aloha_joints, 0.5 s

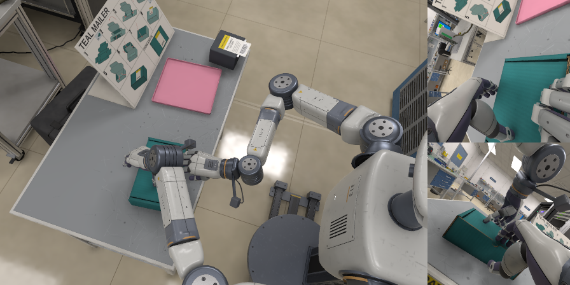R joints 63 33 -85 121 -5 -80 84, 564 -34 58, 56 7 -83, 82 11 56, 44, tips 15 17 124, 21 76 125, 4 77 126, -12 77 122, -28 79 109. L joints 91 12 -94 70 66 -65 27, 681 1 70, 4 27 -96, -85 52 11, 86, tips 15 4 124, 21 -97 126, 4 -97 126, -12 -98 121, -28 -98 106. Torso joints 587. Base. Camera 435 288 994, 7 -44 -89, -95 -30 7
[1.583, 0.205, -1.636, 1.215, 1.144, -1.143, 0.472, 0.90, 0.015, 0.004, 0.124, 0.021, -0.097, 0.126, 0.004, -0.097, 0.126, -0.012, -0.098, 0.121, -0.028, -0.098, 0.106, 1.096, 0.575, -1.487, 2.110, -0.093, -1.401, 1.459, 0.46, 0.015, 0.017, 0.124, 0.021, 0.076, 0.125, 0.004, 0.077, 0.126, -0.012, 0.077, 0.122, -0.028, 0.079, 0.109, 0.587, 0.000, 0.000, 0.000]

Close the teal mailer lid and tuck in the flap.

[1.575, 0.207, -1.638, 1.213, 1.136, -1.131, 0.478, 0.86, 0.019, 0.000, 0.125, 0.021, -0.097, 0.126, 0.004, -0.097, 0.126, -0.012, -0.098, 0.121, -0.028, -0.097, 0.105, 1.072, 0.574, -1.498, 2.089, -0.121, -1.382, 1.472, 0.46, 0.015, 0.017, 0.124, 0.021, 0.076, 0.125, 0.004, 0.076, 0.125, -0.012, 0.077, 0.122, -0.027, 0.079, 0.109, 0.586, 0.000, 0.000, 0.000]
